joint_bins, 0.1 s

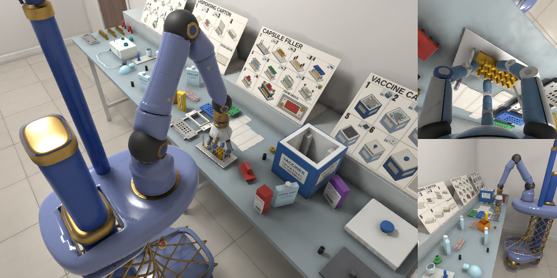R joints -25 31 -18 133 36 18 -120, 391 54 44, 3 2 -100, -9 100 2, 39, tips 0 -27 147, 23 13 147, -24 14 147. Torso joints 562. Base. Camera -159 -570 906, 44 57 -69, 79 -62 0

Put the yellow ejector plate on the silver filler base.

117 117 115 128 117 139 140 20 128 134 126 121 124 124 135 124 124 128 128 128 128
